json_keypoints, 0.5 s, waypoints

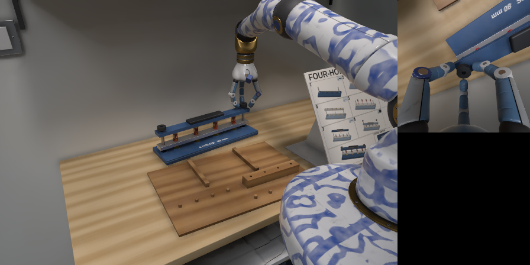R 689 -132 111, 1 0 -100, 84 55 1, 39, tips 0 -28 146, 24 14 146, -24 14 146. Base. Camera -121 462 488, 80 -40 -44, -46 -89 -4
{"arm": {"points": [687.9, -132.3, 231.3, 664.4, -148.1, 111.1, 713.6, -115.8, 111.6], "thumb": [0.0, -27.7, 146.3], "index": [23.8, 13.6, 146.5], "middle": [-23.5, 13.6, 146.4]}, "base": [0.0, 0.0, 0.000]}

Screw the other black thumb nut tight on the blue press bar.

{"arm": {"points": [687.4, -131.3, 231.7, 688.2, -160.3, 111.5, 688.0, -101.0, 111.8], "thumb": [0.0, -27.2, 146.0], "index": [23.9, 13.7, 146.5], "middle": [-23.8, 13.9, 146.5]}, "base": [-0.1, 0.2, 0.000]}
